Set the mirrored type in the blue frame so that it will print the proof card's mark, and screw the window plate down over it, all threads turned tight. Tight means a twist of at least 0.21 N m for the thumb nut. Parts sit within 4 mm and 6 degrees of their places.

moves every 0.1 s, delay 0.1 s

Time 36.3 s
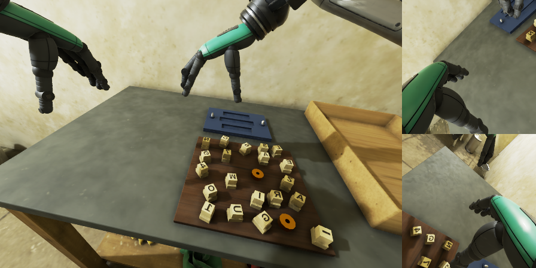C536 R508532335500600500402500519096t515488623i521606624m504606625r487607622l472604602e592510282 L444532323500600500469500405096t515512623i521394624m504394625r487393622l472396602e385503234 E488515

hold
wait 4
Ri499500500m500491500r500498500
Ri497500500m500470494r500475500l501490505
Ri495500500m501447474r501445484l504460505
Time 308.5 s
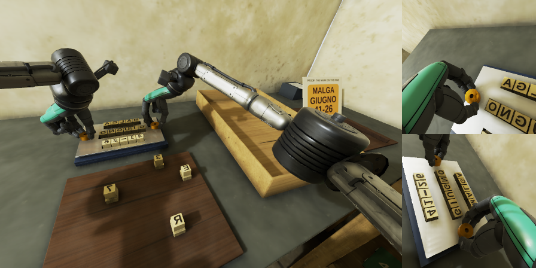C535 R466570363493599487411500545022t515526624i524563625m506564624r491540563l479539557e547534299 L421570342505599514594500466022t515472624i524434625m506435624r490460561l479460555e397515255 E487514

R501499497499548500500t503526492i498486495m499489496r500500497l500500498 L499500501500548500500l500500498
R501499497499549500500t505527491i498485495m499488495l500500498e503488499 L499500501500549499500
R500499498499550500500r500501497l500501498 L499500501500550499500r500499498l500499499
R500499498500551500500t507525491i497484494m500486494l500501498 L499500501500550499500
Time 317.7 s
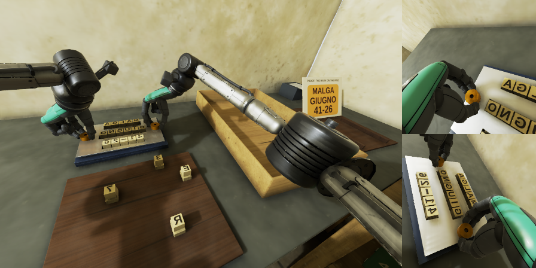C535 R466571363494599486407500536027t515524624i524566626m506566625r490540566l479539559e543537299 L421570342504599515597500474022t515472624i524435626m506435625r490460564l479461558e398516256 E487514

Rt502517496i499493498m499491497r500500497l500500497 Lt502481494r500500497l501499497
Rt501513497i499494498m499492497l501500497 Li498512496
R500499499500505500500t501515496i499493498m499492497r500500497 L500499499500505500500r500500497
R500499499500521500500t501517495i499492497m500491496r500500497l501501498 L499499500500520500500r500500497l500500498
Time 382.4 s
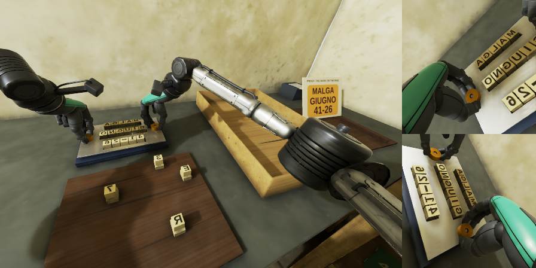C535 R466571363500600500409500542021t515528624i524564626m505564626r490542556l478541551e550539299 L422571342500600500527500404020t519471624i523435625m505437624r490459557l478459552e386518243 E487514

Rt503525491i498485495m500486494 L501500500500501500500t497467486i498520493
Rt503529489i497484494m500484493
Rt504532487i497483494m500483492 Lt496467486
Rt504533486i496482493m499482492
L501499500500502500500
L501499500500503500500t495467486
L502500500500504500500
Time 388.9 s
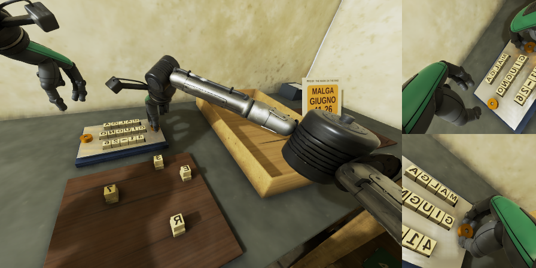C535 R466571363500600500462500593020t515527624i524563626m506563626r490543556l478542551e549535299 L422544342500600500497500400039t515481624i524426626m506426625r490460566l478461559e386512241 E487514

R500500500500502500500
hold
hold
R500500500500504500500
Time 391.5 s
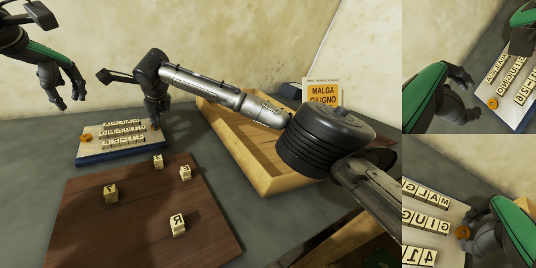C535 R465568363500600500482500598027t511524624i524565626m506567626r490543556l478542551e545531299 L422543342500600500497500400039t515481624i524426626m506426625r490460566l478461559e386512241 E487514

R501466500500473500500t502496500r500498507l501498506
R500463500500471500500t502499500i500503500
R500463501501471500500t502501500r499500504l500500503
R500467500501472500500r500500502l500500502
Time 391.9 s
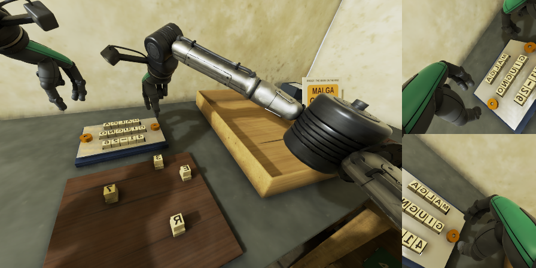C535 R466555363500600500450500587040t514519624i524574625m506574625r490541562l479539556e548528299 L422543342500600500497500400039t515481624i524426626m506426625r490460566l478461559e386512241 E487514

R500475500500477500500r500500502l500500502
R500483500500484500500
R500492500500492500500
Rr500499501
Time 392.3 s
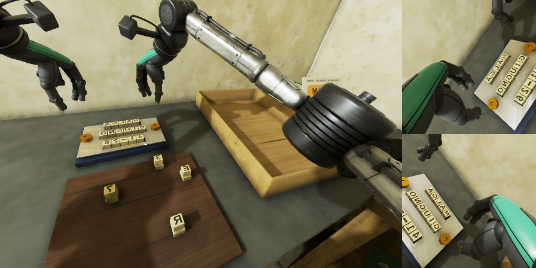C535 R465544363500600500425500566039t515519624i524574626m506574625r490541565l478539559e546525299 L422543342500600500497500400039t515481624i524426626m506426625r490460566l478461559e386512241 E487514

hold
hold
L500512500500490500500
L500525500500480500500
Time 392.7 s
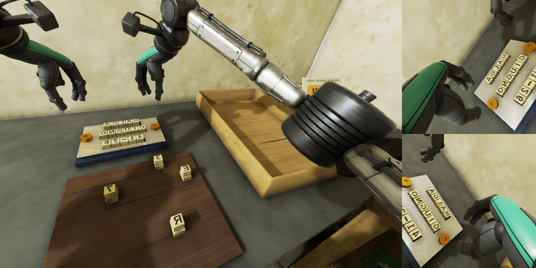C535 R465544363500600500424500565039t515520624i524574626m506574625r490540566l478539559e546525298 L422544342500600500498500400039t515481624i524426626m506426625r490460566l478461559e386512241 E487514

L500533500500475500500e503499504
L500532500500474500500
L500532500500474500500
L501531500500476501500
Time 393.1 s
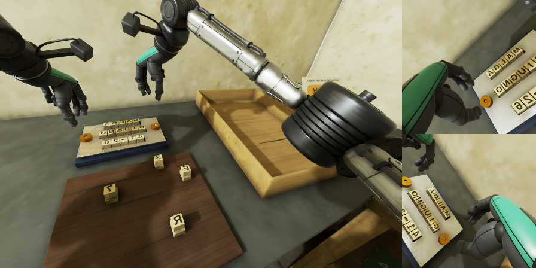C535 R466544363500600500424500565039t515520624i524574626m506574625r490540566l478539559e546525298 L422556342500600500532500405039t515481624i524426626m506426625r490460566l478461559e387512242 E487514

R500499499 L500527500500485501500
L501522500500494500500
L500517499
L500513499
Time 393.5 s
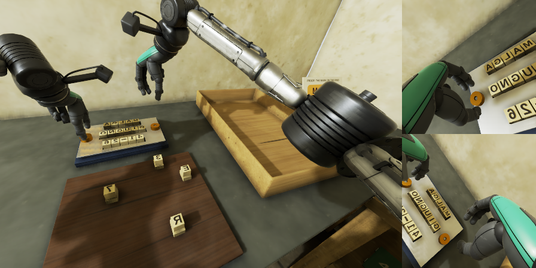C535 R465544363500600500424500565039t515520624i524574626m506574625r490540566l478539559e546525298 L422567342500600500548500413039t515481624i524426626m506426625r490460566l478461559e389514246 E487514

L500509500
L500506500
hold
hold
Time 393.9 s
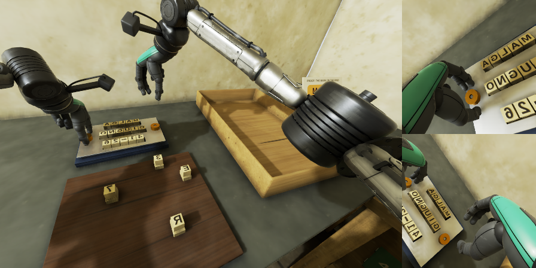C535 R465544363500600500424500565039t515520624i524574626m506574625r490540566l478539559e546525298 L422571342500600500548500412039t515481624i524426626m506426625r490460566l478461559e389516246 E487514

hold
Lt500497500i500504500m500502500
Lt500495500i500506500m500504500
Lt500495500i500506500
Lt500495500i500506500m500504500
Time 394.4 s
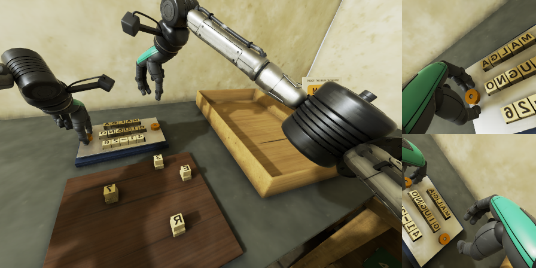C535 R466544363500600500424500565039t515520624i524574626m506574625r490540566l478539559e546525298 L422571342500600500548500412033t515478624i524430626m506429625r490460566l478461559e389516246 E487514

Lt500496500i500506500m500504500
Lt500496500i500506500m500504501
Lt500496500i500501499m500504500
Lt499500500m500505500
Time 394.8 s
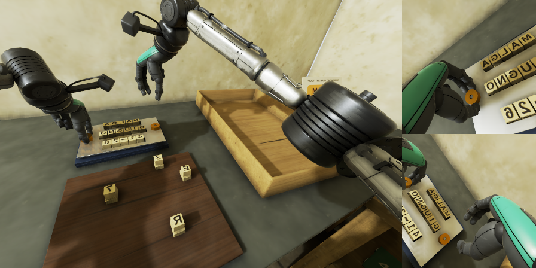C535 R465544363500600500424500565039t515520624i524574626m506574625r490540566l478539559e546525298 L422571342500600500548500412025t515474625i524435626m506433626r490460566l478461559e389516246 E487514

Lt500498499i499504499m500501499
Lt501486496i498511498m500506498r500500499l501500499
Lt502475492i498515496m500511495r500500497l501500497
Lt502474491i498515495m500512495
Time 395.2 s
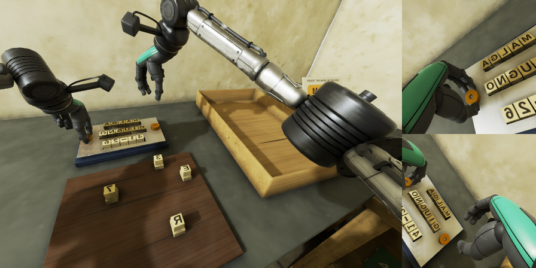C535 R465544363500600500424500565039t515520624i524574626m506574625r490540566l478539559e546525298 L422571342500600500548500412022t515473624i524436626m506435625r490460565l479461559e389516246 E487514

Li498515495r500500497
L500499499500504500500t503474491i497515495r500500497l501500498e499498498
L500499499500507500500l501500498e497498495
L500499499501509500500r500500497l500500498
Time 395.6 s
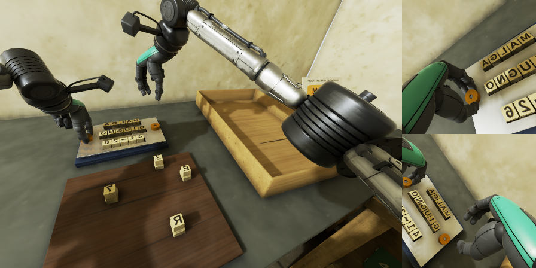C535 R465544363500600500424500565039t515520624i524574626m506574625r490540566l478539559e546525298 L422571342500600500545500411021t515472624i525436626m506435625r490460562l479461556e389516246 E487514

L500500500501509500500t502473490i497516495m499512495r500500497l500500498
L500500500500509500500t502470488i497518494m499514494l500500498
L501499500500508500500t502467486i497520493m500514494r500499498l500499498
L500500500500507500500t501467486r500499498
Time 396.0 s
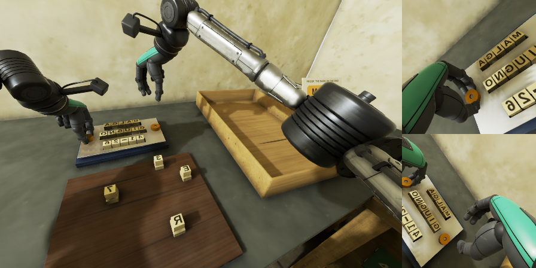C535 R465544363500600500424500565039t515520624i524574626m506574625r490540566l478539559e546525299 L422571342500600500534500406020t517471624i524436626m505436625r490460559l479460553e387516244 E487514

L501500500500506500500l500499499
L501499500500505500500r499499499l500499499
L501500500500505500500
hold
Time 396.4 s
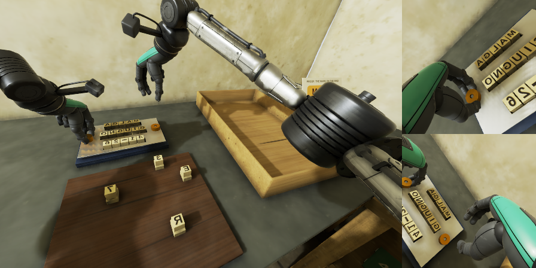C535 R465544363500600500424500565039t515520624i524574626m506574625r490540566l478539559e546525299 L422571342500600500527500404020t519471624i525436626m506436625r490459557l478459552e386517243 E487514

L501500500500503500500t498467486r500499499l500499499
hold
hold
L502500500500502500500
L502500500500504500500t496467486r500499500
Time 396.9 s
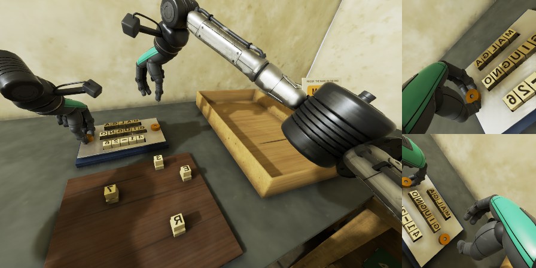C535 R465544363500600500424500565039t515520624i524574626m506574625r490540566l478539559e546525299 L421571342500600500525500403020t520471624i525436626m506437625r490458556l478458551e386518243 E487514

L502500500500505500500
L502500500500505500500
L502500500500505499500
hold
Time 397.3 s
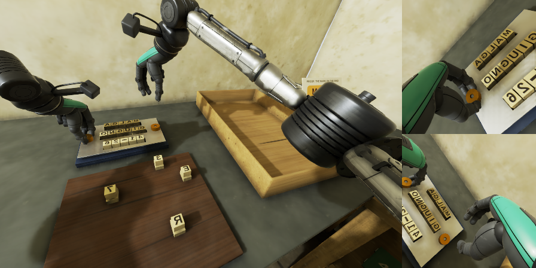C535 R465544363500600500424500565039t515520624i524574626m506574625r490540566l478539559e546525299 L421571342499600501520501402020t520471624i525436626m506437625r490457556l478458551e385518242 E487514

L502500500499503500500t494467486
L502500500499503500500
hold
hold
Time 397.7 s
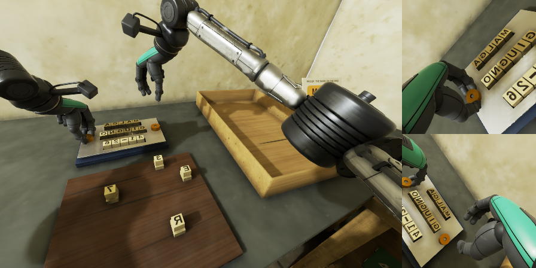C535 R465544363500600500424500565039t515520624i524574626m506574625r490540566l478539559e546525299 L421571342500600500517500401020t520471624i525436626m505437625r490457556l478458551e385518242 E487514

L502499500t495475491i497515495m500509496
L502498500500501500500t497491498i499505499m500503499
L502496500t500501500i500499500m500499500
L502494500t500501500i500499500
L502489500t500502500i500498500m500498500
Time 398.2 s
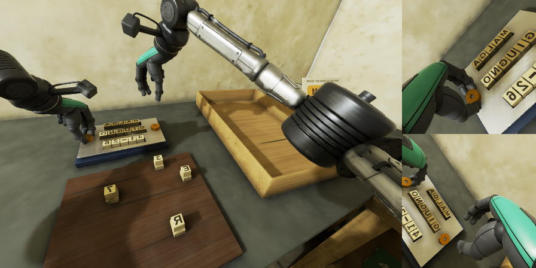C535 R465544363500600500424500565039t515520624i524574626m506574625r490540566l478539559e546525298 L422571342500600500517500401022t520473624i525435626m505436625r490457556l478458551e385518242 E487514

L501484499t500502500i500498500m500498500
L500478499t499505500i500493500m500495500r500501501l500501501e501490499
R500500500 L500473500t498507500i499492499m501492500r500502504e502489497
L500467500t497505500r500501504l501502505e503488498
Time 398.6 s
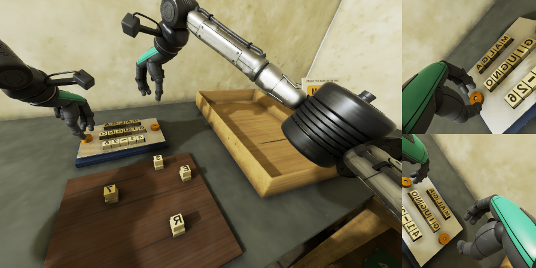C535 R465544363500600500424500565039t515520624i524574626m506574625r490540566l478539559e546525299 L422565342500600500516500401028t519475624i525432626m505433625r490457556l478458551e385516242 E487514

L500463499t497503500r500501507l501501503e504489500
Re502497500 L500462499i500499500r500501505l501502506e504487501
L500467499t498500500m500499500r500501505e505489501
L500474500t499500500r500500502l500501504
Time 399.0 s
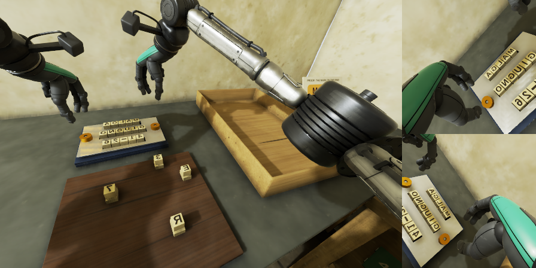C535 R465544363500600500424500565039t515520624i524574626m506574625r490540566l478539559e546524298 L422551342500600500516500401039t516480624i524425625m506427625r490459563l479460555e387511241 E487514

L501483500r500500502
L500493500
hold
hold
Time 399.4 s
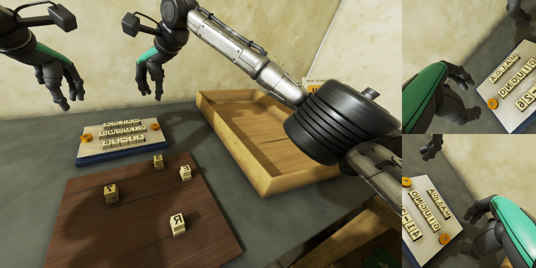C535 R465544363500600500424500565039t515520624i524574626m506574625r490540566l478539559e546524298 L422543342500600500516500401039t515480624i524425625m506426625r490460566l478461559e388509242 E487514

hold
hold
hold
hold
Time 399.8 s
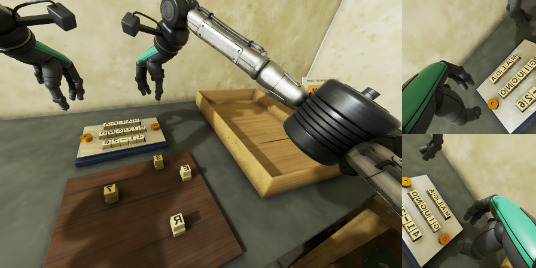C535 R465544363500600500424500565039t515520624i524574626m506574625r490540566l478539559e546524298 L422543342500600500516500401039t515480624i524425625m506426625r490460566l478461559e388509242 E487514

hold
hold
hold
hold
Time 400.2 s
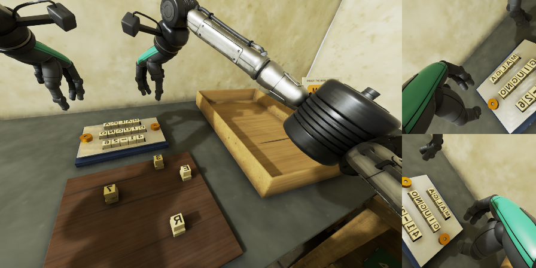C535 R465544363500600500424500565039t515520624i524574626m506574625r490540566l478539559e546524298 L422543342500600500516500401039t515480624i524425625m506426625r490460566l478461559e388509242 E487514

done
